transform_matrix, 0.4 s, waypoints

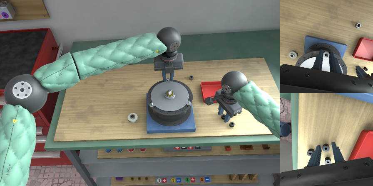R 614 -554 28, -1 0 -100, 95 32 -1, 31. L 760 -343 149, 3 0 -100, -11 -99 0, 18. Camera 57 -214 930, 63 0 -77, -10 -99 -8
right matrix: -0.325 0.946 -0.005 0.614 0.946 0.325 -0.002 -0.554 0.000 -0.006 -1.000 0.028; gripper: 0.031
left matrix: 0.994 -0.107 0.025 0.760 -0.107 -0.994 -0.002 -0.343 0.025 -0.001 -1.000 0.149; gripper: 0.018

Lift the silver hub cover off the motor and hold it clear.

right matrix: -0.325 0.946 -0.005 0.613 0.946 0.325 -0.002 -0.554 0.000 -0.005 -1.000 0.029
left matrix: 0.993 -0.108 0.056 0.759 -0.108 -0.994 -0.003 -0.343 0.056 -0.003 -0.998 0.160; gripper: 0.000
